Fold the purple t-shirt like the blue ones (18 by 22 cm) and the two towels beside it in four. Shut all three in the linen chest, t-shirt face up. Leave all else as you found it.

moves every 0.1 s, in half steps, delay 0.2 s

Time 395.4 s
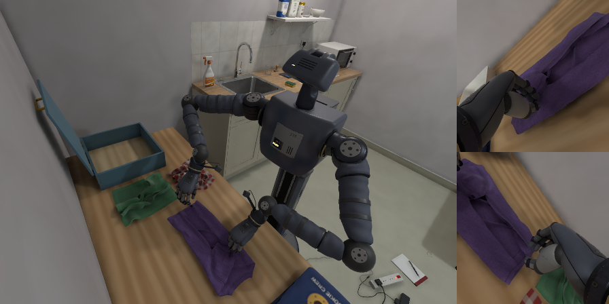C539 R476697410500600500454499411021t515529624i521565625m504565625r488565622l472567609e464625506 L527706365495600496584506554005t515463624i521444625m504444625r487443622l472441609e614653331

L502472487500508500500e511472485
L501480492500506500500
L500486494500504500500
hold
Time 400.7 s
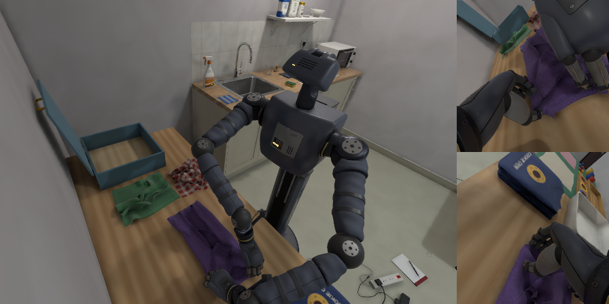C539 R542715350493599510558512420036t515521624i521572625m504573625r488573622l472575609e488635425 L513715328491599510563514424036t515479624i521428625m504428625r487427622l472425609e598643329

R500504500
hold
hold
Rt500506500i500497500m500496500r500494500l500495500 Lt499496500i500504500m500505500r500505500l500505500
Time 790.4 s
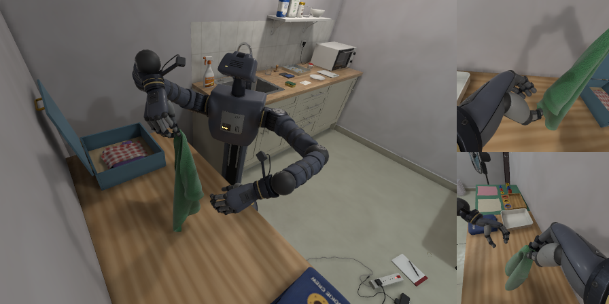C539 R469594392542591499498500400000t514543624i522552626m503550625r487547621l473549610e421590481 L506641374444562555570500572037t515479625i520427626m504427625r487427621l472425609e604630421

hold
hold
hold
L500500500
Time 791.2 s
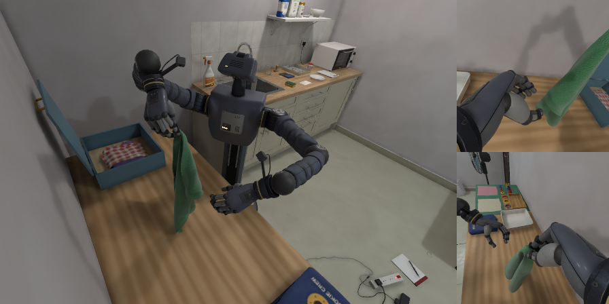C539 R469594392542591499498500400000t514543624i522552626m503550625r487547621l473549610e421590481 L506641374444562555570500572037t515479625i520427626m504427625r487427621l472425609e604630421

hold
hold
hold
hold
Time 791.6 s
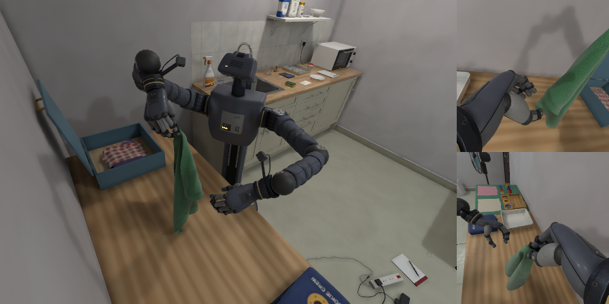C539 R469594392542591499498500400000t514543624i522552626m503550625r487547621l473549610e421590481 L506641374444562555570500572037t515479625i520427626m504427625r487427621l472425609e604630421

hold
hold
hold
hold
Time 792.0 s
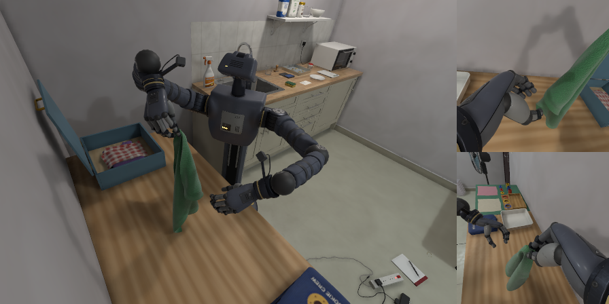C539 R469594392542591499498500400000t514543624i522552626m503550625r487547621l473549610e421590481 L506641374444562555570500572037t515479625i520427626m504427625r487427621l472425609e604630421

hold
hold
hold
hold
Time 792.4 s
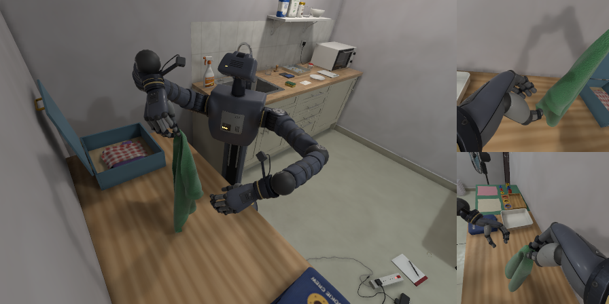C539 R469594392542591499498500400000t514543624i522552626m503550625r487547621l473549610e421590481 L506641374444562555570500572037t515479625i520427626m504427625r487427621l472425609e604630421

hold
hold
hold
hold
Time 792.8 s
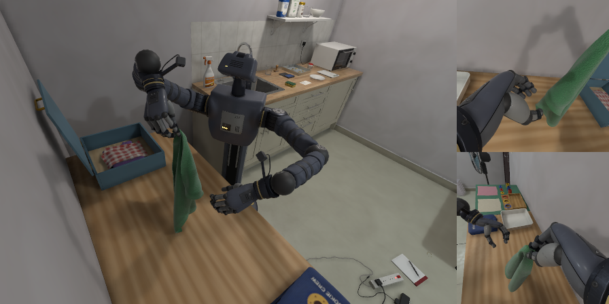C539 R469594392542591499498500400000t514543624i522552626m503550625r487547621l473549610e421590481 L506641374444562555570500572037t515479625i520427626m504427625r487427621l472425609e604630421

hold
hold
hold
hold
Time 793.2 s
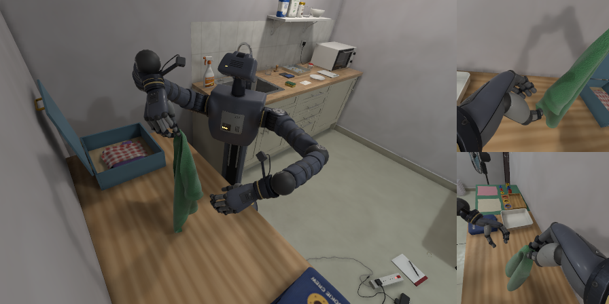C539 R469594392542591499498500400000t514543624i522552626m503550625r487547621l473549610e421590481 L506641374444562555570500572037t515479625i520427626m504427625r487427621l472425609e604630421

hold
hold
hold
hold
hold
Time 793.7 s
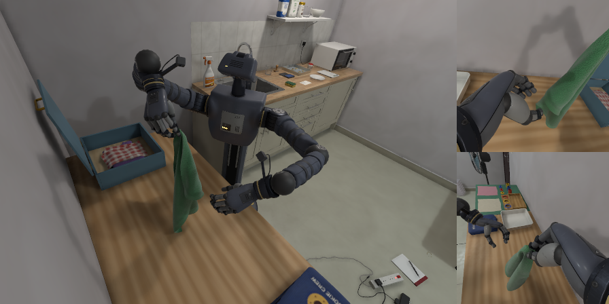C539 R469594392542591499498500400000t514543624i522552626m503550625r487547621l473549610e421590481 L506641374444562555570500572037t515479625i520427626m504427625r487427621l472425609e604630421

hold
hold
hold
hold
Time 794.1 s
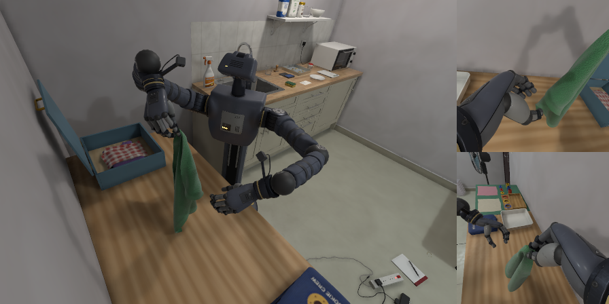C539 R469594392542591499498500400000t514543624i522552626m503550625r487547621l473549610e421590481 L506641374444562555570500572037t515479625i520427626m504427625r487427621l472425609e604630421

hold
hold
R501498502498496501500
R504496505497492503500 L501500502501502502500
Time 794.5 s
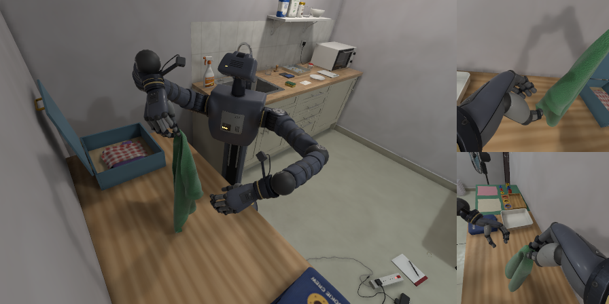C539 R469594392542591499498500400000t514543624i522552626m503550625r487547621l473549610e421590481 L506641374444562555570500572037t515479625i520427626m504427625r487427621l472425609e604630421

R504494507497488503500 L503500500
R505494509495486504500 L503500500500504500500
R505494509495486504500 L503500500
R505492509495484504500 L503500500500504500500
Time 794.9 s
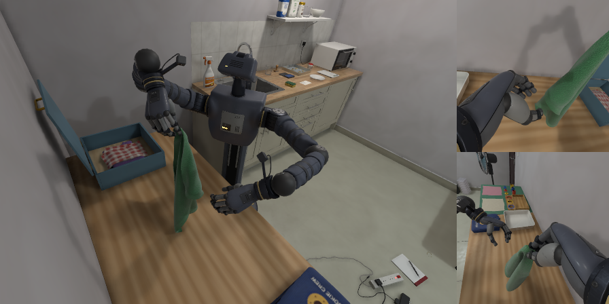C539 R470593393540592500505498400000t514543624i522552626m503550625r487547621l473549610e420590481 L507641374444561556571500571037t515479625i520427626m504427625r487427621l472425609e604631421

R505492509495484504500 L503500500500506500500
R508494509497484505500 L503500500
R508494509497484505500 L504500499500504500500
R508494509495484504500 L504498499500504500500
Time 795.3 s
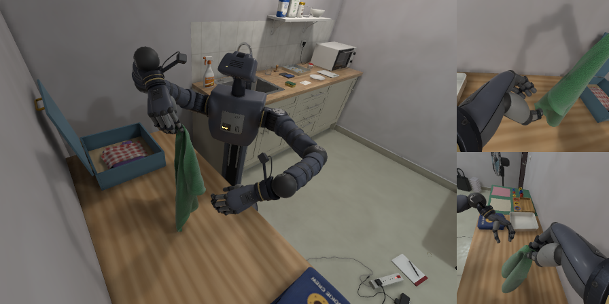C539 R471592395537593502517495402000t514543624i522552626m503550625r487547621l473549610e420591480 L507642374446561558573500568037t515479625i520427626m504427625r487427621l472425609e602631421

R505496509494484505500 L501498502500504500500
R504496507495484507500 L501498502500504500500
R505496509497484505500e506496500 L501500502500504500500
R507496508495484504500 L501500502500506500500
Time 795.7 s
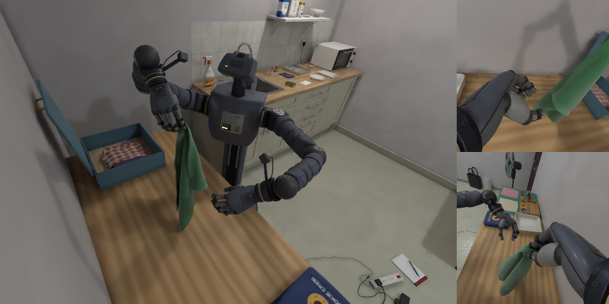C539 R472591397532595503531492405000t514543624i522552626m503550625r487547621l473549610e421592479 L508641374448562559576500566037t515479625i520427626m504427625r487427621l472425609e601631420

R507494508495484504500 L501500502
R507496508495484504500 L503500500500504500500
R507498508495484504500 L504500502500504500500
R508500509497484505500 L501500502500504500500
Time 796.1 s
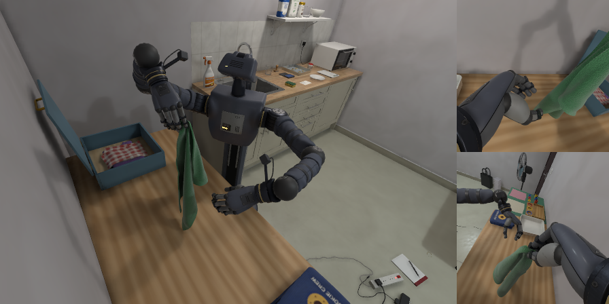C539 R473590399528596503543490410000t514543624i522552626m503550625r487547621l473549610e422591479 L509641374450561561578500563037t515479625i520427626m504427625r487427621l472425609e599631420

R508500509495484507500 L501500502500504500500
R505498509495486507500 L501500502500504500500
R505498509495486507500 L503500503500504500500
R507498508495484507500 L501500504500504500500
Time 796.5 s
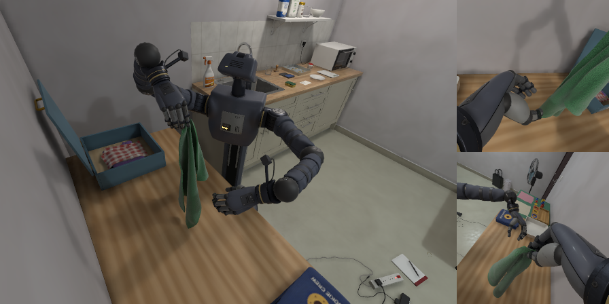C539 R475590401524597503552490415000t514543624i522552626m503550625r487547621l473549610e423592478 L509641374452561563579500561037t515479625i520427626m504427625r487427621l472425609e599632420

R507500508494484508500 L500498503500504500500
R507500508492486507500 L501498502500504500500
R507500508494486505500 L501500502500504500500
R505498509495486507500 L500500503500504500500
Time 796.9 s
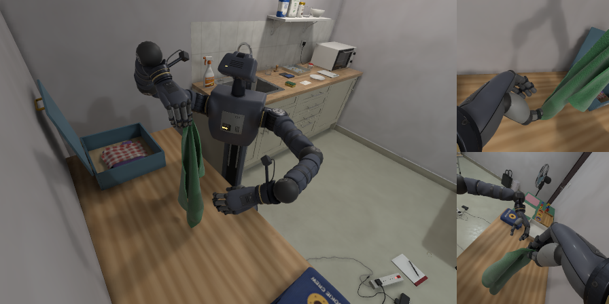C539 R476590402518598501562489423000t514543624i522552626m502550625r487547621l473549610e424592477 L509641375454561564581500558037t515479625i520427626m504427625r487427621l472425609e598632419

R507498508495486507500 L501500504500504500500
R508498506494484508500 L503500503500504500500
R508500509494484508500 L503500503500504500500
R507500508495486507500e504494505 L500500503500504500500
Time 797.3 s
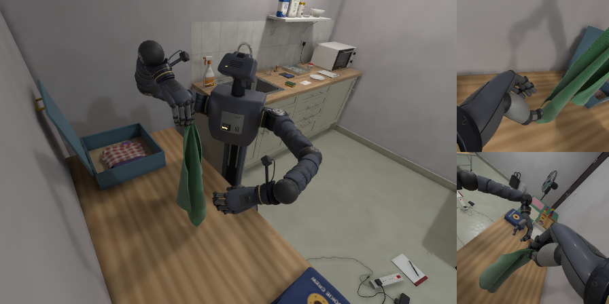C539 R477590404514599499571489430000t514543624i522552626m502550625r487547621l473549610e424592476 L510641375456561566583500556037t515479625i520427626m504427625r487427621l472425609e597632419

R504500507495486507500 L498500504500504500500
R505500509495486507500 L500498506500504500500
R508500509494486505500 L501498504500504500500
R508500506494484505500 L500500503500504500500
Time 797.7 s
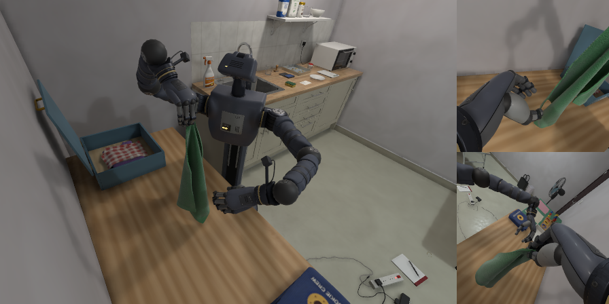C539 R478590405508600496579491439000t514543624i522552626m502550625r487547621l473549610e425591476 L510641376458561567585500553037t515479625i520427626m504427625r487427621l472425609e595632419

R505500506494484508500 L500500503500504500500
R507500508494486508500 L500500506499504498500
R507500508495488507500 L500500506499504498500
R505500506497488505500 L500500503500504500500
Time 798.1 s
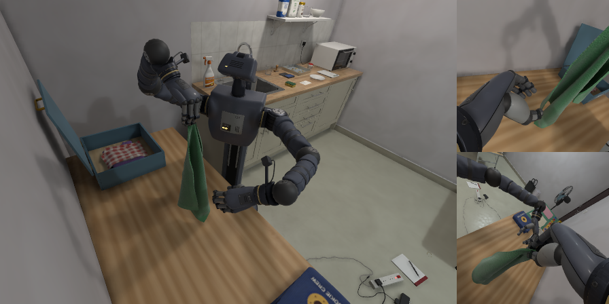C539 R479590406504600492586493449000t514543624i522552626m502550625r487547621l473549610e426591476 L510641377460561568586500550037t515479625i520427626m504427625r487427621l472425609e594632419

R504500505497492503500 L500500503
R503500503497494503500
hold
hold
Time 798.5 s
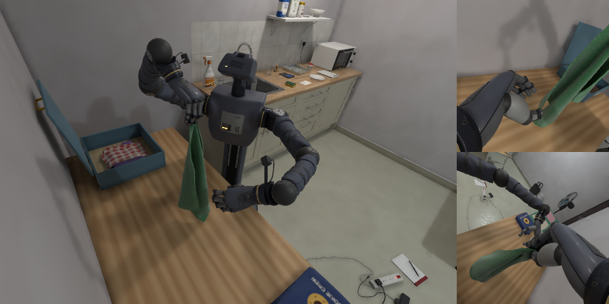C539 R480590407501599489590494456000t514543624i522552626m502550625r487547621l473549610e427591475 L510642378462562569587500549037t515479625i520427626m504427625r487427621l472425609e594632418

hold
hold
hold
hold
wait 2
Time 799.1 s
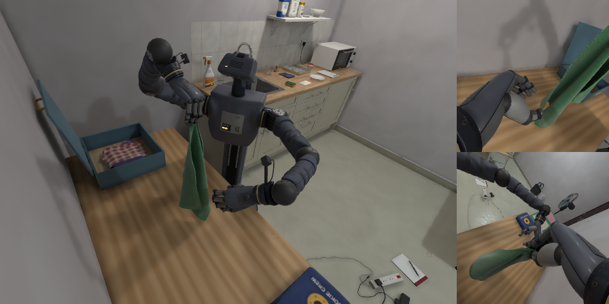C539 R480590407500599488590495457000t514543624i522552626m502550625r487547621l473549610e427591475 L510641378462562569587500549037t515479625i520427626m504427625r487427621l472425609e594632418

hold
hold
hold
hold
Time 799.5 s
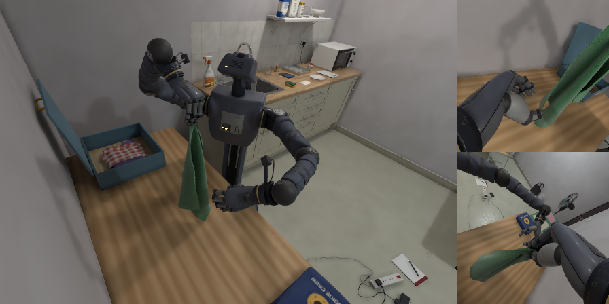C539 R480590407500599488590495457000t514543624i522552626m502550625r487547621l473549610e427591475 L510641378462562569587500549037t515479625i520427626m504427625r487427621l472425609e594632418

hold
hold
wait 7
L501500507500498500500t500495500i501506500m500505500r500505500l500504500
L502500517500496500500e532496509
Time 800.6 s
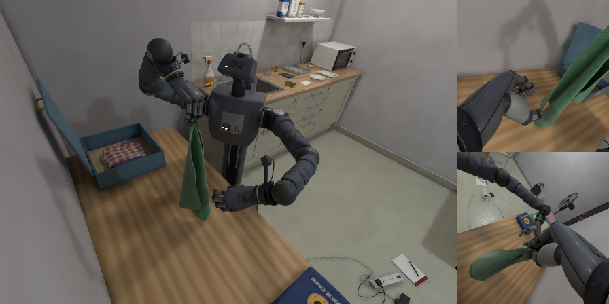C539 R480590407500599488590495457000t514543624i522552626m502550625r487547621l473549610e427591475 L510641378462562569587500549037t515479625i520427626m504427625r487427621l472425609e594632418

L502502527501492502500t500499500i500502500m499500500l500504500
L503502534501488502500t500490498i500505499m500502500
L503504537501486502500t500498500i500501500
L501502538503486503500t500493499i500505499
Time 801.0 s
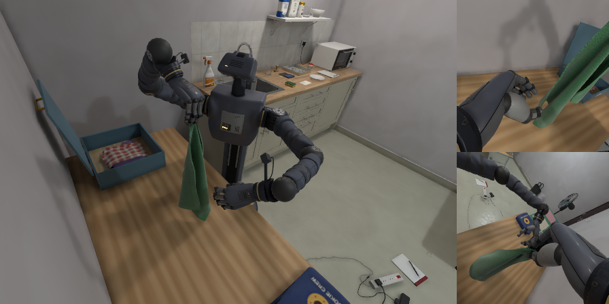C539 R480590407501599488590494457000t514543624i522552626m502550625r487547621l473549610e426591475 L510642381459561568586500551029t515475625i521432626m504431625r487432621l472429609e600632420

L496504538504486502500t500503501i500499500
L493504538503486500500
L490504535501488502500
L489504533501488502500
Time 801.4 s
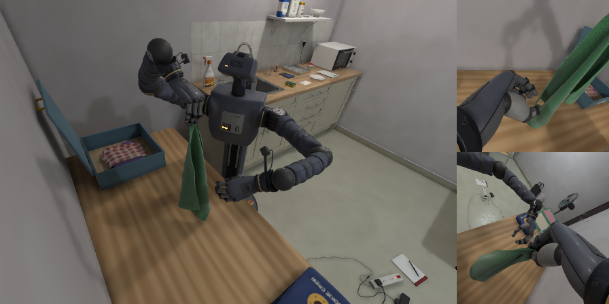C539 R480590407500599488590495457000t514543624i522552626m502550625r487547621l473549610e426591475 L509643390450559563579500562023t515471624i521435625m504433625r487432621l472430609e613633425

L486506533501488502500
L485506534501488502500
L483506533500488500500e518484511
L483504533500490500500
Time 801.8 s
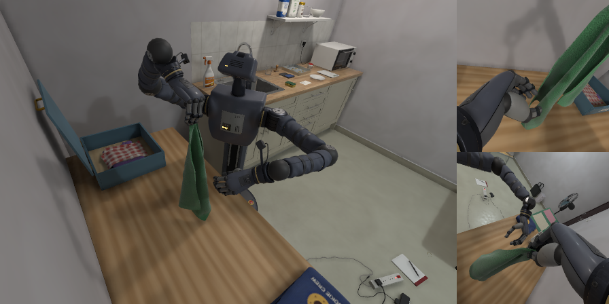C539 R480590407501599488590495457000t514543624i522552626m502550625r487547621l473549610e426591475 L506644398444558559573500569026t515473625i521433625m504433625r487432621l472430609e618633428

L482506531500490500500
L482508531501490502500
L484506527501490502500
L486506523500492500500
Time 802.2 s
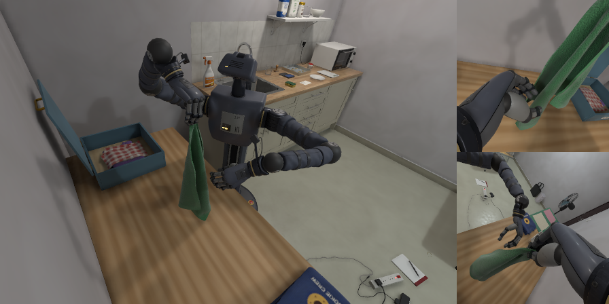C539 R480590408500599488590495457000t514543624i522552626m502550625r487547621l473549610e427591475 L503645404440558555567500574026t515473625i521433625m504433625r487432621l472430609e620630429

L489504518500494500500
L492502512
L497500505500498500500
R500500500
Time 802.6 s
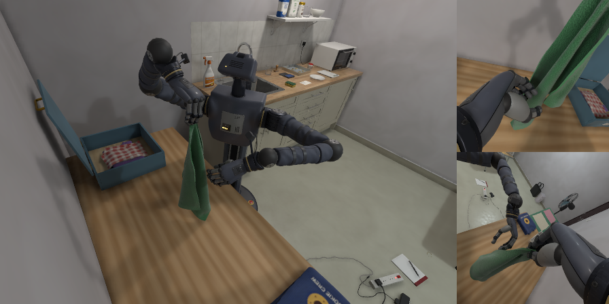C539 R480590408500599488590495457000t514543624i522552626m502550625r487547621l473549610e427591475 L499646409436557551562500578026t515473625i521433625m504433625r487432621l472430609e621628430

hold
L500500500
hold
hold
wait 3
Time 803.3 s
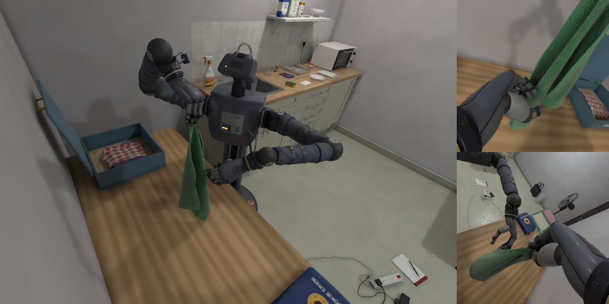C539 R480590407500599488590495457000t514543624i522552626m502550625r487547621l473549610e427591475 L499647409436557551562500579026t515473625i521433625m504433625r487432621l472430609e621627430

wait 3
L501496502
L503492503
L504486505
L505482506
L502482506
L500482506
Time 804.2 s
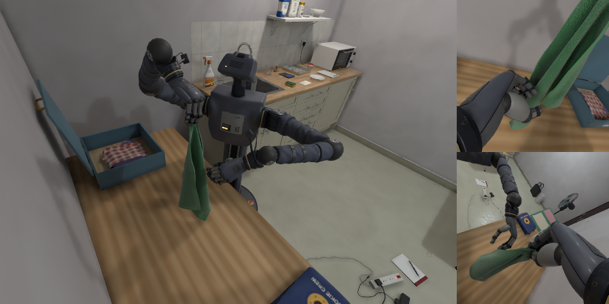C539 R480590407500599488590495457000t514543624i522552626m502550625r487547621l473549610e427591475 L499645410436557551562500579026t515473625i521433625m504433625r487432621l472430609e622627430

L498480507
L494482508
L489486509
L487490509
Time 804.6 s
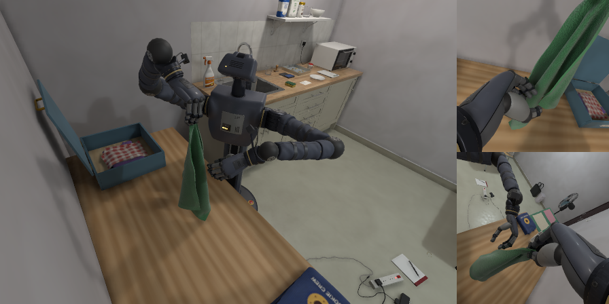C539 R480590407500599488590495457000t514543624i522552626m502550625r487547621l473549610e427591475 L500641411436557550562500579026t515473625i521433625m504433625r487432621l472430609e622625431

L484494506e488486495
L484498506e489482496
L483502504e488488495
L483506504e489498494
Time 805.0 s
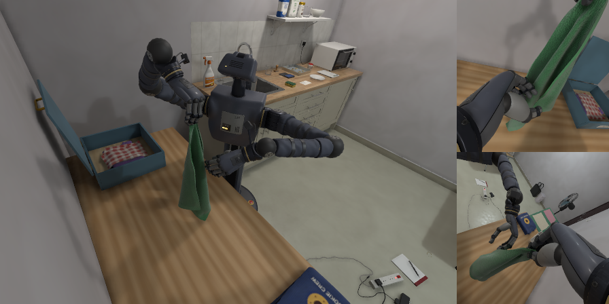C539 R480590407500599488590495457000t514543624i522552626m502550625r487547621l473549610e427591475 L497638413436557551562500579026t515473625i521433625m504433625r487432621l472430609e620623430

L483510504
L484510506
L487510509
L488508510
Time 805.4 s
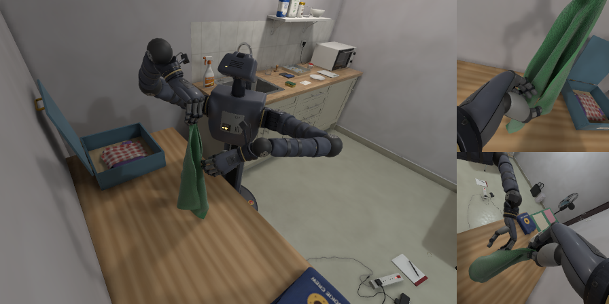C539 R480590407500599488590495457000t514543624i522552626m502550625r487547621l473549610e427591475 L493640414436557551562500579026t515473625i521433625m504433625r487432621l472430609e617621428

L488508510
L489508509
L494504508
L497502505
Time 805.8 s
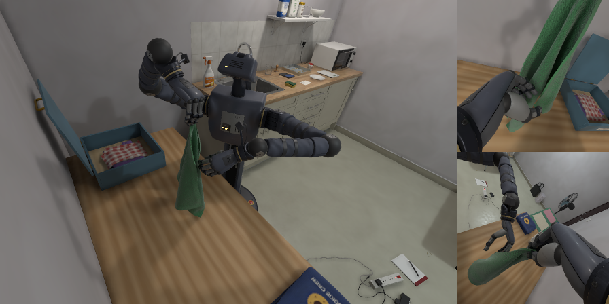C539 R480590407500599488590495457000t514543624i522552626m502550625r487547621l473549610e427591475 L490642416436557551562500579026t515473625i521433625m504433625r487432621l472430609e614621427

hold
hold
hold
hold
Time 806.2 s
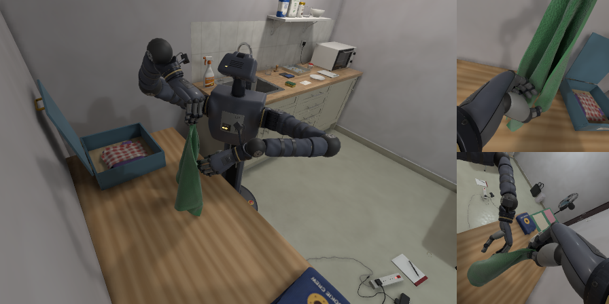C539 R480590407500599488590495457000t514543624i522552626m502550625r487547621l473549610e427591475 L489642417436557551562500579026t515473625i521433625m504433625r487432621l472430609e614620427

hold
hold
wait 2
R500498500 L506496498
R499496498 L512492492
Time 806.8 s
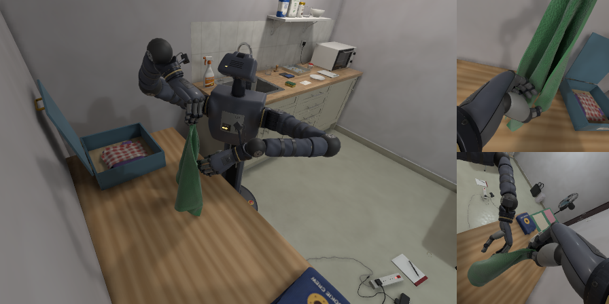C539 R480590407500599488590495457000t514543624i522552626m502550625r487547621l473549610e427591475 L489642417436557551562500579026t515473625i521433625m504433625r487432621l472430609e614620427

R497496497498502501500 L518488487
R495494494496502501500 L524484485
R492494494 L525484483
R491494492497502500500 L524484482
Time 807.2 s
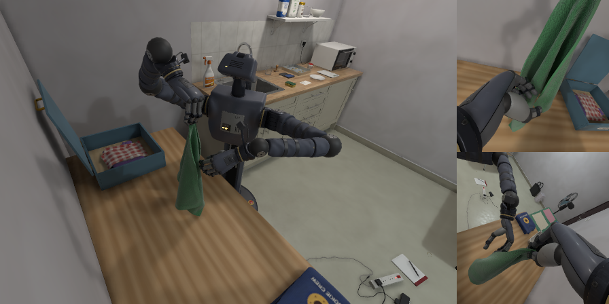C539 R480590407500599488590495456000t514543624i522552626m502550625r487547621l473549610e427591475 L492641415436557551562500579026t515473625i521433625m504433625r487432621l472430609e616621428

R491496489497502500500 L524486482
R490498485496502501500 L525488481
R487498482496504501500 L526492478
R486498481493504501500 L526496478
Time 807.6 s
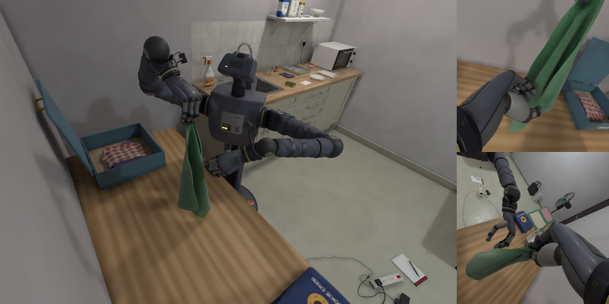C539 R478589404500599485589493455000t514543624i522552626m502550625r487547621l473549610e427591475 L498637411436557551562500579026t515473625i521433625m504433625r487432621l472430609e619623429

R483500478493504501500 L523500478
R481500475493506501500 L520502483499502498500
R481502472490506501500 L517502486e505502503
R482502473490504501500 L514502485e507496505
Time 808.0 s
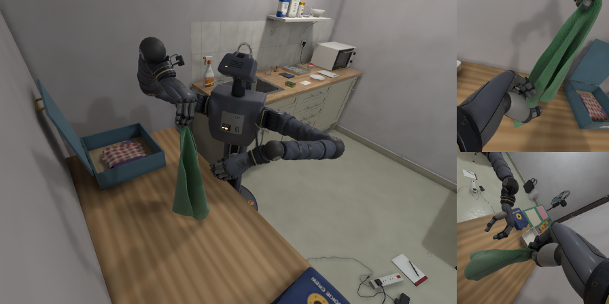C539 R474589398498598480587492452000t514543624i522552626m502550625r487547621l473549610e428591474 L504637405436558551562500578026t515473625i521433625m504433625r487432621l472430609e622626431

R482502473493504501500 L514504485e505502503
R484502472493504501500 L514504485
R484502469493504501500 L514504485
R484502472493506501500 L514506485499502498500
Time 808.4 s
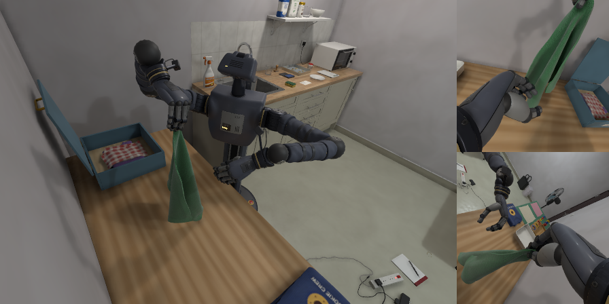C539 R470589392497596474586489450000t514543624i522552626m502550625r487547621l473549610e428592473 L507637402436558551562500578026t515473625i521433625m504433625r487432621l472430609e624626432

R484504472491506502500 L515508484
R484506472491506502500e502500499 L514508483
R486512475493504501500e499504498 L513512481
R489518478493502501500e495508494 L513518478499502498500
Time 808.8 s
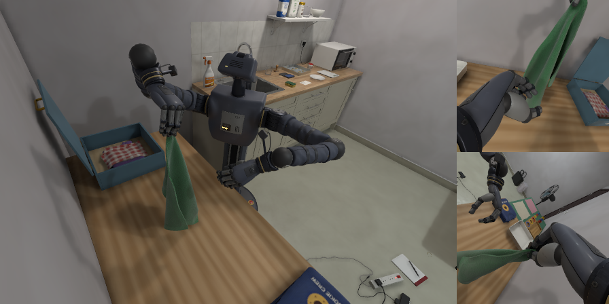C539 R466590386495595469584487447000t514543624i522552626m502550625r487547621l473549610e429593472 L510639399437559551563500578026t515473625i521433625m504433625r487432621l472430609e624628432

R489524478496502501500 L513520478
R490526479496502501500 L510520481
R493528482496502501500 L510520484
R495530488496502501500 L507520486499502498500
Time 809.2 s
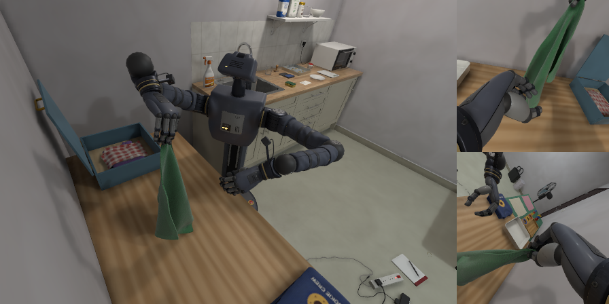C539 R464595380494594465583485446000t514543624i522552626m502550625r487547621l473549610e428595471 L513643394438560551564500577026t515473625i521433625m504433625r487432621l472430609e624630431

R498532494497502500500 L504522489
R499532498 L501524492
R501532502504500499500 L499522496
R504532507507498499500 L500520497499500498500
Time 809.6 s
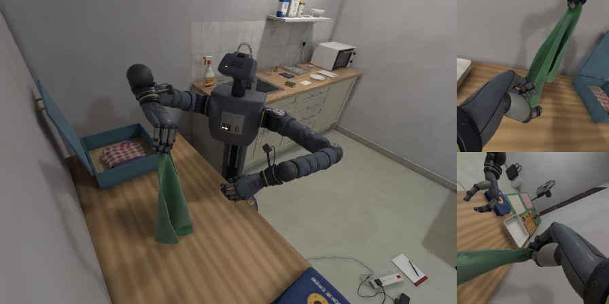C539 R463602378493593463582484445000t514543624i522552626m502550625r487547621l473549610e425599471 L514648391439560551565500576026t515473625i521433625m504433625r487432621l472430609e623633431

R506532510509498498500 L502518499499502498500
R509530513507498496500 L500520500
R510528515506498498500e487504506 L499518498
R510528515507498499500 L500518497499500498500
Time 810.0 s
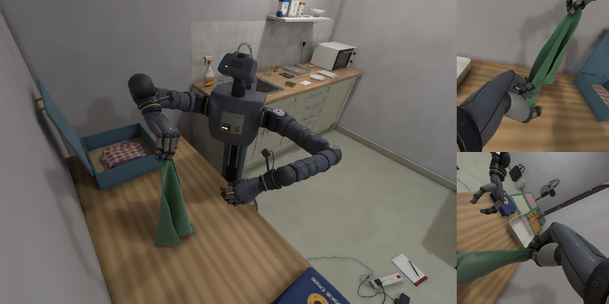C539 R464609380495595468583486445000t514543624i522552626m502550625r487547621l473549610e422603471 L514652391440561552565500576026t515473625i521433625m504433625r487432621l472430609e623635431

R512524516509498498500 L499518498
R514524519509498498500 L499520498
R516522521509496498500 L497522500500502500500e500504500
R516520521509496498500 L496522501
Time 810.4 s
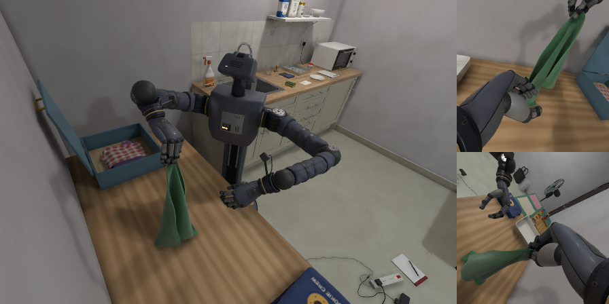C539 R467616384497597474583488446000t514543624i522552626m502550625r487547621l473549610e419605472 L514657390440561552565500576026t515473625i521433625m504433625r487432621l472430609e623637430

R515516524509496498500 L496518501
R517514525507496499500 L497518503
R519512525507496499500 L494518505
R521510527507496499500 L494518505
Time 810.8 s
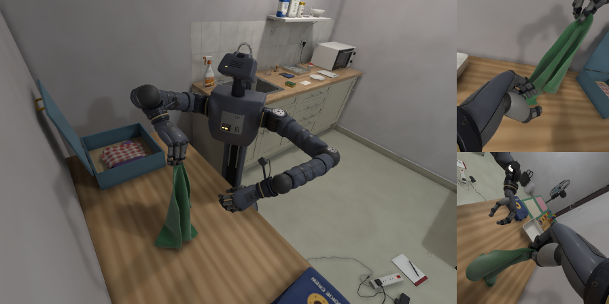C539 R471620389499598480585490448000t514543624i522552626m502550625r487547621l473549610e417607473 L513662390441561552566500575026t515473625i521433625m504433625r487432621l472430609e622638430

R519508525507496499500 L494516505
R519506525507498499500 L492514507
R519504525506498498500 L492514507
R514502522504498499500 L495512507
